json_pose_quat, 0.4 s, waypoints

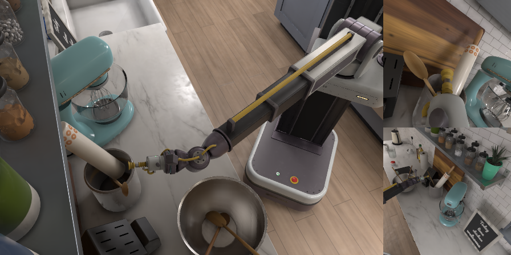R 867 -496 252, 57 -80 17, -70 -36 62, 40. Camera 1151 -175 1012, -51 -24 -83, -41 91 0
{"arm": {"position": [0.867, -0.496, 0.252], "rotation": [0.557, 0.637, -0.086, 0.526], "gripper": 0.040}}

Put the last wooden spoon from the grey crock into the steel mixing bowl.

{"arm": {"position": [0.880, -0.467, 0.234], "rotation": [0.628, 0.634, 0.111, 0.437]}}
